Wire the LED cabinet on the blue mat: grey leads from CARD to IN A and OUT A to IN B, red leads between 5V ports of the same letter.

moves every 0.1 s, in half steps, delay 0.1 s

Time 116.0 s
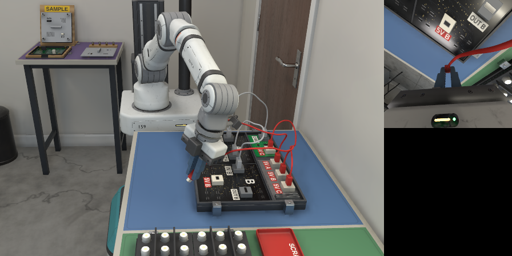C527 R502640459477596513567525431012e486562538

R545480524534458471500
R544484528532458470500
R540488533532458470500
R538494539532456470500
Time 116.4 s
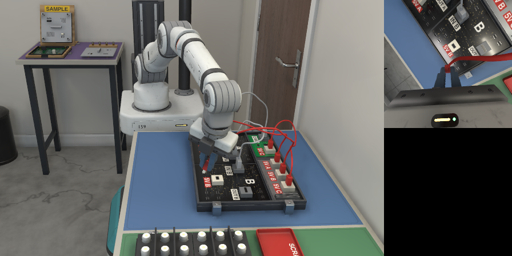C527 R511636464490595531589522460012e487568534

R533504542532456470500
R529514542530456472500
R520530538527460475500
R513544531524466478500
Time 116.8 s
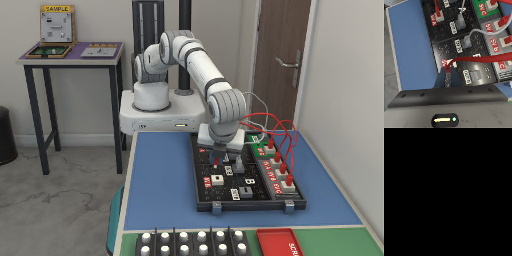C527 R517637472496587549599508493012e489574531

R507546519515480486500
R503538509506492495500
R501520503
hold
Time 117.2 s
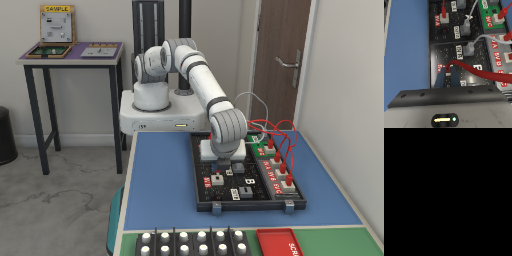C527 R519646476497583556600500506012e490579529

R500500500500500500500
hold
hold
hold
